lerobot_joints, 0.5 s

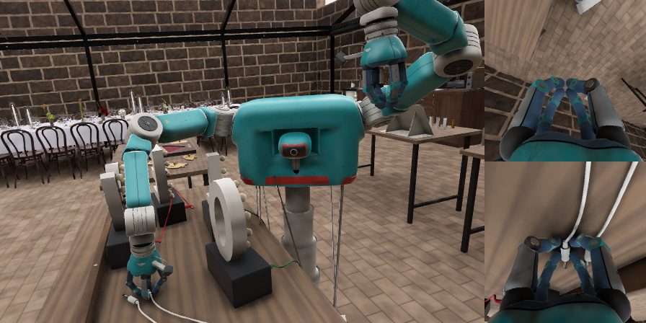R joints 86 54 -119 73 108 -55 97, 513 -395 14, -5 -11 -99, 37 -92 9, 23, tips 0 -18 123, 18 0 123, 0 18 123, -18 0 123. L joints 116 53 -70 81 -69 115 -108, 452 198 472, 6 11 -99, -97 -25 -8, 8, tips 0 11 123, 11 0 123, 0 -10 123, -10 0 123. Torso joints 459. Base. Camera 1137 23 546, -94 -20 -27, -18 98 -8
{"right_j1.pos": 86.0, "right_j2.pos": 53.7, "right_j3.pos": -119.1, "right_j4.pos": 73.4, "right_j5.pos": 108.4, "right_j6.pos": -54.8, "right_j7.pos": 97.5, "right_grip.pos": 18, "right_thumb_x.pos": 0.0, "right_thumb_y.pos": -18.2, "right_thumb_z.pos": 122.7, "right_index_x.pos": 18.1, "right_index_y.pos": 0.0, "right_index_z.pos": 122.9, "right_middle_x.pos": 0.0, "right_middle_y.pos": 18.2, "right_middle_z.pos": 123.2, "right_ring_x.pos": -18.1, "right_ring_y.pos": 0.0, "right_ring_z.pos": 123.1, "left_j1.pos": 115.5, "left_j2.pos": 52.7, "left_j3.pos": -69.5, "left_j4.pos": 80.6, "left_j5.pos": -68.5, "left_j6.pos": 115.4, "left_j7.pos": -108.1, "left_grip.pos": 6, "left_thumb_x.pos": 0.0, "left_thumb_y.pos": 11.0, "left_thumb_z.pos": 123.0, "left_index_x.pos": 10.6, "left_index_y.pos": 0.0, "left_index_z.pos": 123.3, "left_middle_x.pos": 0.0, "left_middle_y.pos": -10.2, "left_middle_z.pos": 122.9, "left_ring_x.pos": -10.3, "left_ring_y.pos": 0.0, "left_ring_z.pos": 123.0, "t1.pos": 458.8, "forward.pos": 0.0, "left.pos": 0.0, "turn_left.pos": 0.0}

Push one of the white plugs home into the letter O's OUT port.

{"right_j1.pos": 85.8, "right_j2.pos": 53.6, "right_j3.pos": -119.2, "right_j4.pos": 73.2, "right_j5.pos": 108.3, "right_j6.pos": -54.9, "right_j7.pos": 97.4, "right_grip.pos": 11, "right_thumb_x.pos": 0.0, "right_thumb_y.pos": -9.5, "right_thumb_z.pos": 123.0, "right_index_x.pos": 9.4, "right_index_y.pos": 0.0, "right_index_z.pos": 123.2, "right_middle_x.pos": 0.0, "right_middle_y.pos": 17.6, "right_middle_z.pos": 122.8, "right_ring_x.pos": -17.5, "right_ring_y.pos": 0.0, "right_ring_z.pos": 122.8, "left_j1.pos": 115.5, "left_j2.pos": 52.6, "left_j3.pos": -69.5, "left_j4.pos": 80.4, "left_j5.pos": -68.5, "left_j6.pos": 115.4, "left_j7.pos": -108.1, "left_grip.pos": 6, "left_thumb_x.pos": 0.0, "left_thumb_y.pos": 11.1, "left_thumb_z.pos": 123.0, "left_index_x.pos": 10.7, "left_index_y.pos": 0.0, "left_index_z.pos": 123.3, "left_middle_x.pos": 0.0, "left_middle_y.pos": -10.3, "left_middle_z.pos": 122.8, "left_ring_x.pos": -10.4, "left_ring_y.pos": 0.0, "left_ring_z.pos": 123.0, "t1.pos": 458.7, "forward.pos": 0.1, "left.pos": 0.0, "turn_left.pos": 0.0}
